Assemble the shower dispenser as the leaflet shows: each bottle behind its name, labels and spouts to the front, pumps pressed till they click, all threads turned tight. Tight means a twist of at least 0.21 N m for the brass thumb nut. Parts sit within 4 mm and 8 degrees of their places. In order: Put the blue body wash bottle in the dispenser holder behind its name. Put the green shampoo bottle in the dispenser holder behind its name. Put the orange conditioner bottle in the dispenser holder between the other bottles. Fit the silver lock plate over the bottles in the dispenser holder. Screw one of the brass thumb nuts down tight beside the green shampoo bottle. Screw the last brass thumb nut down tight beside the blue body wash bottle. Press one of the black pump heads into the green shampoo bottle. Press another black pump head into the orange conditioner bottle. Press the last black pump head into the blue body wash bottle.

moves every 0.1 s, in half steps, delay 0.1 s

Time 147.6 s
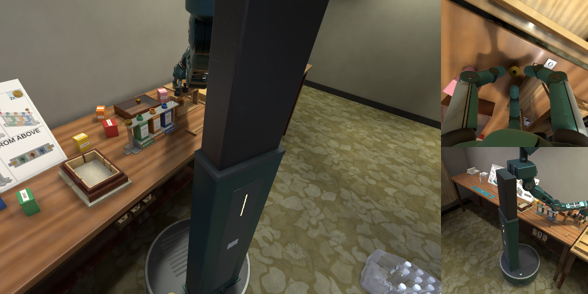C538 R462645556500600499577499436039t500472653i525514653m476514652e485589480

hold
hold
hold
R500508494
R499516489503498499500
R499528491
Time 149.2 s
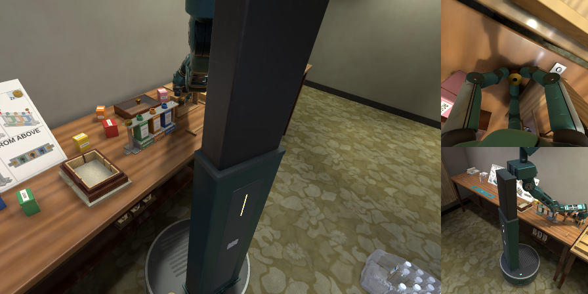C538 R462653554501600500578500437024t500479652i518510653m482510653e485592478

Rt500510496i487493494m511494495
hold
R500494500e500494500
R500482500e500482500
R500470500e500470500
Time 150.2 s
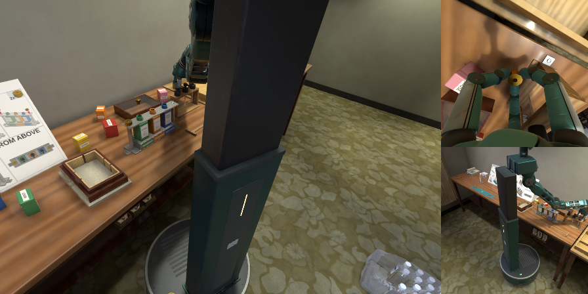C538 R462641554500600500578500437022t500481652i517510653m483510652e485582478

R500460500e500460500
R500458500e500460500
R500460500e500460500
R500462500e500460500
R501464498e500460500
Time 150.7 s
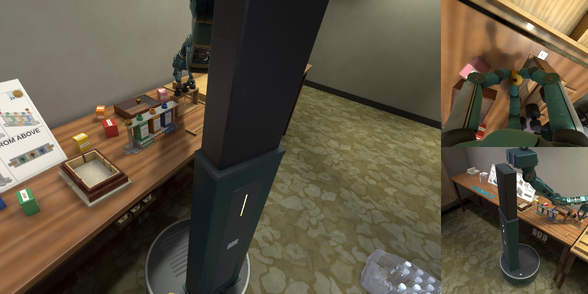C538 R462630554501600500578500437022t500481652i517510653m483510652e485572478

R500456500e500458500
R500458500e500458500
R500460500e500458500
R501460498e500458500
R500458500e500456500
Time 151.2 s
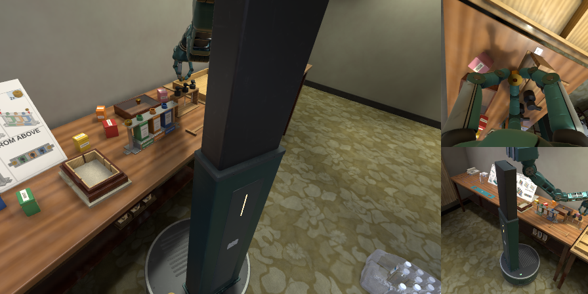C538 R462620554501600500578500437022t500481652i517510653m483510652e485561478

R500456500e500456500
R500456500e500456500
R500460500e500456500
R500472500e500460500
R500486500e500476500
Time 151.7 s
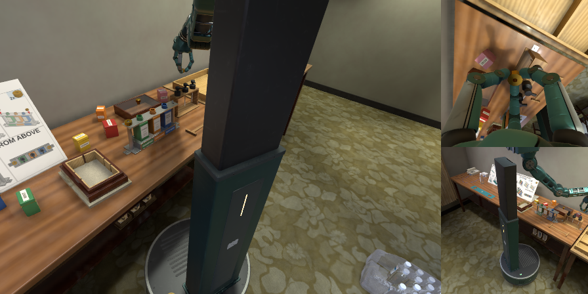C538 R462608554500600500578500437022t500481652i517510653m483510652e485547478

hold
hold
hold
hold
R498498485499494502500
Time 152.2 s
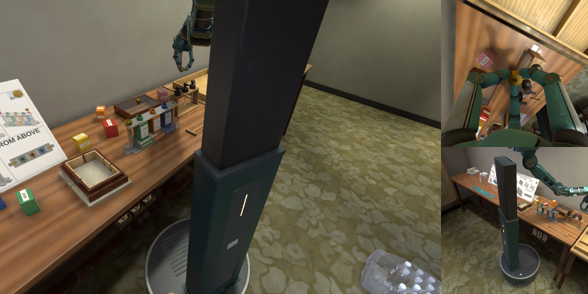C538 R462608554501600500578500437022t500481652i517510653m483510652e485547478

R498498466499484502500
R496502440498472499500
R494502419498460499500
R492502393499450502500
R493502374499442502500
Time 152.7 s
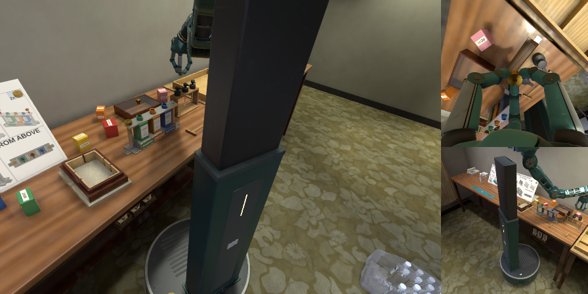C538 R461608537500600500592500461022t500481652i517510653m483510652e487558465

R492506365500438500500
R492510365498438499500t500508497i489493495m511493494
R493516368498438499500
R495520375498440499500
R496522392496444499500
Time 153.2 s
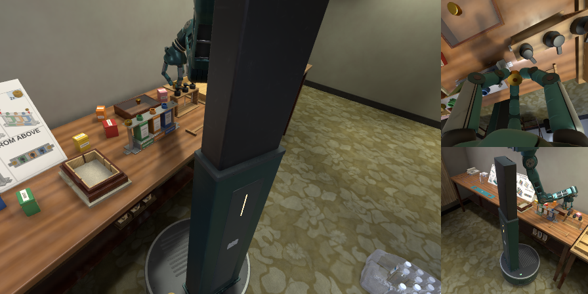C538 R460612503500600501599500515022t500481652i517510653m483510652e489570443

R497522415496452499500
R497522449498466499500
R499522477500482500500
R500514494t500507497i490494495m509495496
R500506500498498499500t500506497i492495496m507496496
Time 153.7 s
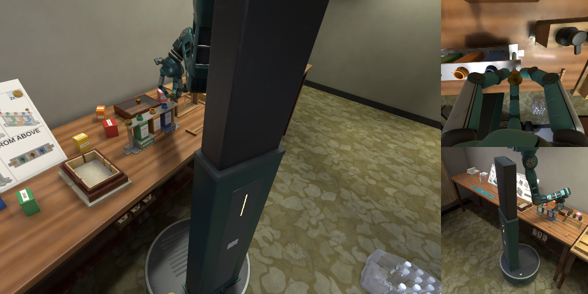C538 R459616491500600501592500540022t500481652i517510653m483510652e490572435

hold
hold
Rt500506498
hold
hold
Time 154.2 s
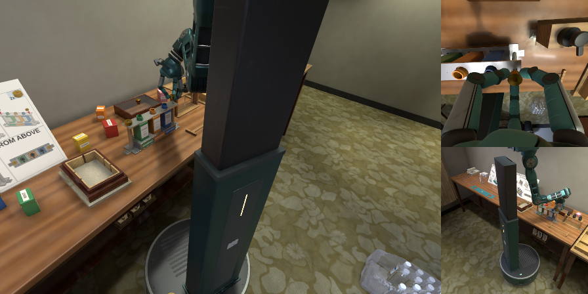C538 R459617491501600500591500540022t500481652i517510653m483510651e490572435

R500500500501500503500
R501500498503500503500
R501504498
R498508499502500501500
R498510499
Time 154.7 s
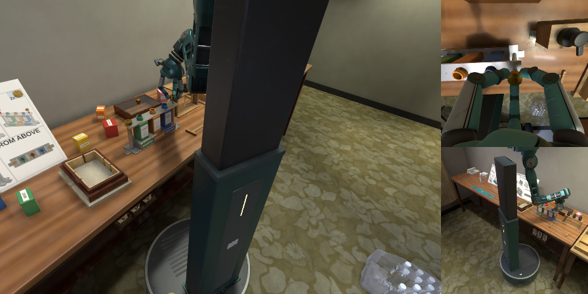C538 R459617491499600501591500540022t500481653i517510653m483510651e490572434

R500510500
R500510500
R501512498
R501512498
R500510500
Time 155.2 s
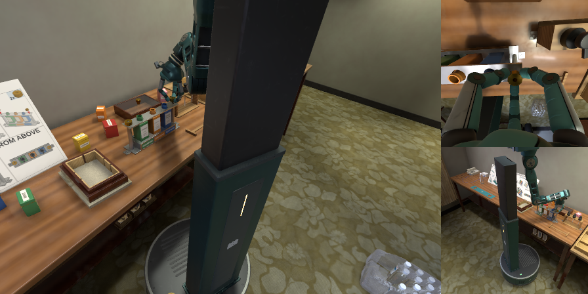C538 R459620491499600501591500540022t500481653i517510653m483510651e491572433

R500510500
R500510500
R500508500
R500498500t500507497i490494496m508495497
R500498500m508495497
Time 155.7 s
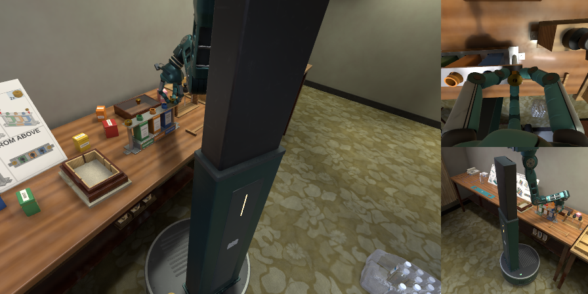C538 R459622491499600502591500540022t500481652i517510653m483510651e491572433

hold
Rm509494496
hold
hold
R500500500500538500500
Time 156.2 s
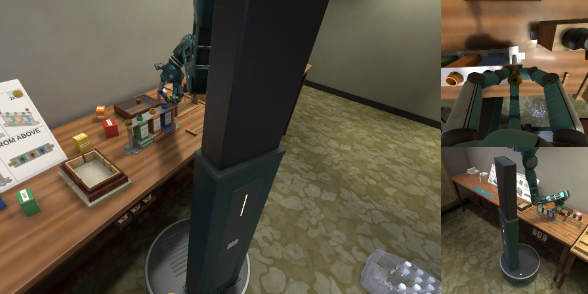C538 R459622491499600502591500540022t500481652i517510653m483510652e491573433

R500500500499576502500t500508497i490494495
R501500498501594503500t500508496i490493494
R501500498501594503500t500509496i489493494m510494495
R501500498499594502500i489493494m510494495
R501500498499594502500i489493494
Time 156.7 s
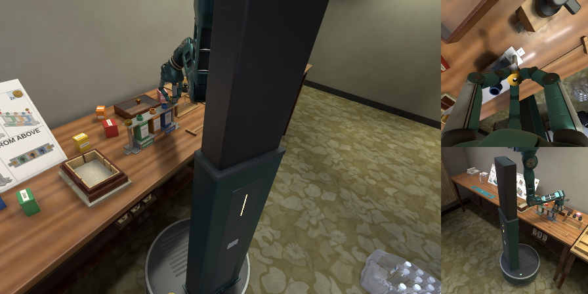C538 R459622491499600502594501466022t500481652i517510653m483510652e493574421

R499500497500594500500i489493494
R499500497500588500500t500507497i492495496m507495497
R499500497501560503500t500502499i497498499m502498499
R499500497502524501500t500499500i501500500m499500500
R499500497501468498500t500499500m499501500
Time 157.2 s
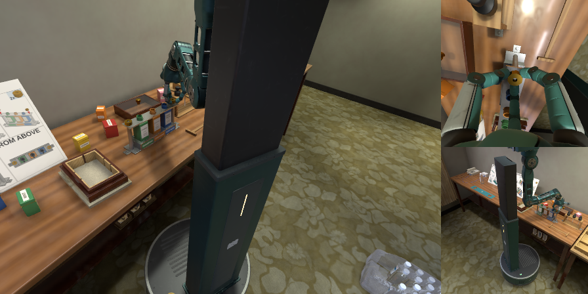C538 R459622491499600502558502419023t500481653i517510653m483510652e495575415

R501502498499418497500t500498500i501501500m498501500
R503500499501392498500t500498500i501501500m497501500
R502498501501386498500t500497500i502501500
R501498503501384498500m499500500
R499498502500388500500t500503500i497498499m501500501
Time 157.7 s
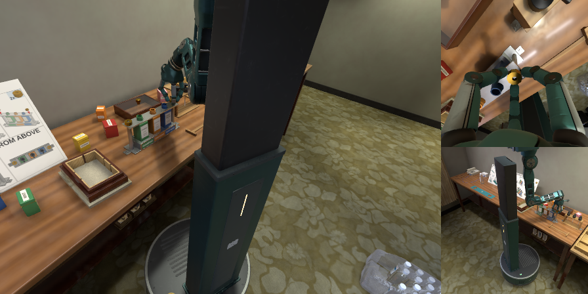C538 R459622490500600502598500483030t500477653i520512653m480512652e493574421

R499498502500422500500t500506500i495497500m503498501
R502500501500462500500
R503500499500488500500t500501499i498499499
R503500499500502500500t500504498i495497497m504498498
R501500498498542499500t500508496i490494494m508496495
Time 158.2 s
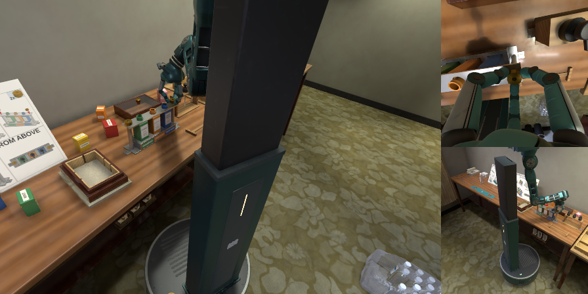C538 R459622491499600502595501530025t500479653i518510653m482510653e491573431

R501500498497586501500t500510496i488493494m510494495
R501500498499610502500
R501498498499614502500m508495496
R501498498499614502500i490494495
R501500498502612501500t500508497i491495496m506496497
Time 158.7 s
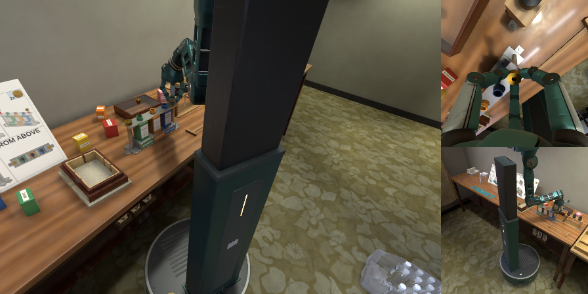C538 R460622490499600501588501453022t500480653i516509652m484509652e493574420

R500498500502580501500t500503499i496498499m503498499
R500498500502538501500t500499500i501500500m499500500
R502500501502480501500t500499500
R502500501501428498500t500498500i502501500m499501500
R502500501501396498500t500498500i502501500m498501500
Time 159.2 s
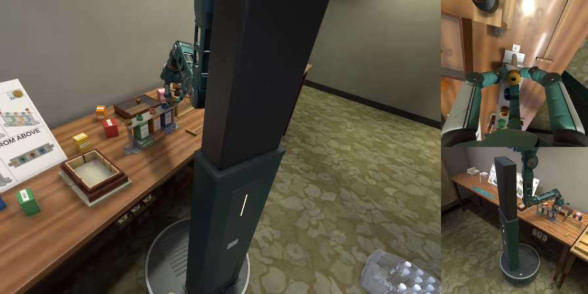C538 R460622490500600502575501434025t500477653i518510652m483510652e494575416

R500500500501386498500t500498499i503501500m497502500
R499500502503384499500m498501500
R499498504502386501500t500503499i499499500m500500501
R499498502500414500500t500505500i496497500m503498500
R500498500498454499500m504498500
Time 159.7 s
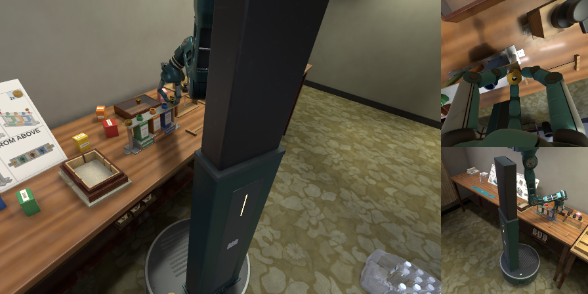C538 R460622491499600503598501518028t500477652i519511653m481511653e492574427

R500500500498484499500t500501499i499499499m502499499
R500500500t500503498i495497497m505497498
R501500498500532500500t500506497i492495495m507496496
R501500498500578500500t500505498i493496497
R501500498500608500500t500505498i493496497
